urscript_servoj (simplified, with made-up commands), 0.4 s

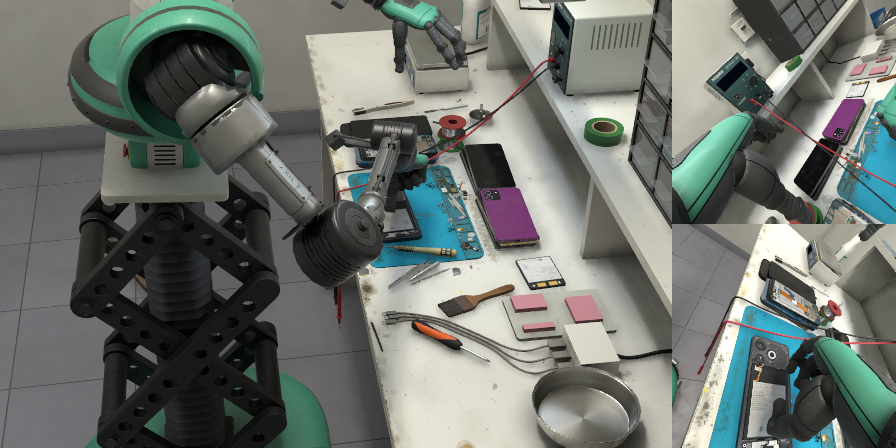R joints 44 28 -75 105 45 -53 0, 360 70 796, 1 0 -100, 32 95 0, 21, tips 16 22 107, 17 72 108, 6 44 74, -10 40 66, -22 39 59. L joints -14 114 -8 127 6 -2 88, 446 242 974, 25 -18 -95, -77 55 -31, 96, tips 15 12 123, 21 -106 124, 4 -106 125, -13 -107 122, -28 -104 102. Torso joints 295. Base. Camera 75 -1509 1888, 9 81 -58, 99 -12 -1
right: servoj([0.7680, 0.4963, -1.3080, 1.8361, 0.7847, -0.9218, -0.0077])
right: rq_move(200)
right: set_thumb([0.016, 0.022, 0.107])
right: set_index([0.017, 0.072, 0.108])
right: set_middle([0.006, 0.044, 0.074])
right: set_ring([-0.010, 0.040, 0.066])
right: set_little([-0.022, 0.039, 0.059])
left: servoj([-0.2489, 1.9825, -0.1365, 2.2169, 0.1072, -0.0411, 1.5427])
left: rq_move(0)
left: set_thumb([0.015, 0.012, 0.123])
left: set_index([0.021, -0.106, 0.124])
left: set_middle([0.004, -0.106, 0.125])
left: set_ring([-0.013, -0.107, 0.122])
left: set_little([-0.028, -0.104, 0.102])
set_torso([0.295])
set_base([0.000, 0.000, 0.0000])

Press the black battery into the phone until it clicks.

right: servoj([0.8772, 0.5019, -1.3467, 1.7211, 1.2173, -0.9167, -0.5583])
right: rq_move(199)
right: set_middle([0.006, 0.044, 0.073])
right: set_ring([-0.010, 0.041, 0.066])
right: set_little([-0.021, 0.039, 0.059])
left: servoj([-0.2480, 1.9828, -0.1374, 2.2176, 0.1073, -0.0413, 1.5428])
set_base([0.000, 0.000, 0.0001])
